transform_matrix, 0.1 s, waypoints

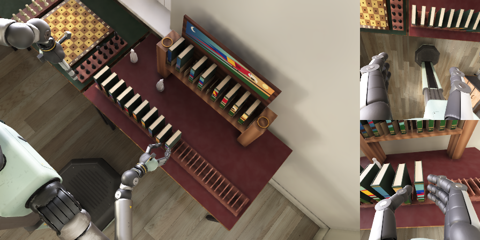R 512 -291 164, 91 0 -42, 0 -100 0, 31, tips 0 -25 145, 23 24 146, 0 24 147, -23 24 146. L 434 189 507, 0 0 -100, 0 -100 0, 126, tips 0 76 145, 23 -74 147, 0 -74 147, -23 -74 147. Base. Camera 302 -487 1552, 26 16 -95, 67 -74 6
right matrix: 0.422 -0.005 0.906 0.512 -0.002 -1.000 -0.004 -0.291 0.906 0.000 -0.422 0.164; gripper: 0.031; thumb: 0.000 -0.025 0.145; index: 0.023 0.024 0.146; middle: 0.000 0.024 0.147; ring: -0.023 0.024 0.146
left matrix: 1.000 0.000 -0.002 0.434 0.000 -1.000 0.001 0.189 -0.002 -0.001 -1.000 0.507; gripper: 0.126; thumb: 0.000 0.076 0.145; index: 0.023 -0.074 0.147; middle: 0.000 -0.074 0.147; ring: -0.023 -0.074 0.147
base: 0.000 0.000 0.000

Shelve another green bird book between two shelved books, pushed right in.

right matrix: 0.418 -0.010 0.908 0.510 -0.002 -1.000 -0.010 -0.291 0.908 0.002 -0.418 0.129
left matrix: 1.000 0.000 -0.001 0.434 0.000 -1.000 0.001 0.189 -0.001 -0.001 -1.000 0.508
